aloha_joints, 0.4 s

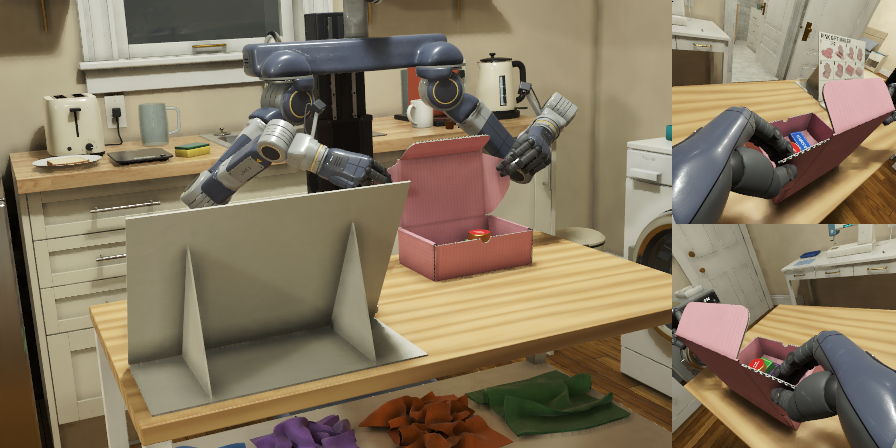R joints 74 52 -69 107 98 -67 20, 443 -140 174, -18 79 -59, 96 27 8, 0, tips 16 40 124, 24 52 125, 6 51 124, -9 40 58, -21 40 52. L joints 72 49 -64 106 96 -72 19, 444 151 175, -18 -78 -60, -96 27 -8, 0, tips 15 -39 124, 23 -52 124, 6 -50 125, -10 -40 59, -21 -39 53. Torso joints 484. Base. Camera 1950 -869 494, -90 37 -23, 39 92 -5
[1.261, 0.847, -1.121, 1.847, 1.672, -1.255, 0.336, 0.00, 0.015, -0.039, 0.124, 0.023, -0.052, 0.124, 0.006, -0.050, 0.125, -0.010, -0.040, 0.059, -0.021, -0.039, 0.053, 1.285, 0.904, -1.211, 1.867, 1.707, -1.162, 0.353, 0.00, 0.016, 0.040, 0.124, 0.024, 0.052, 0.125, 0.006, 0.051, 0.124, -0.009, 0.040, 0.058, -0.021, 0.040, 0.052, 0.484, 0.000, 0.000, 0.000]

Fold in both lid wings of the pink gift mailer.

[1.059, 0.987, -1.055, 1.605, 1.839, -1.388, 0.113, 0.00, 0.021, -0.080, 0.099, 0.019, -0.033, 0.115, 0.004, -0.030, 0.112, -0.011, -0.042, 0.056, -0.021, -0.040, 0.051, 1.077, 1.041, -1.140, 1.627, 1.884, -1.308, 0.123, 0.00, 0.021, 0.080, 0.099, 0.017, 0.030, 0.114, 0.004, 0.033, 0.113, -0.010, 0.041, 0.057, -0.021, 0.040, 0.052, 0.484, 0.000, 0.000, 0.000]
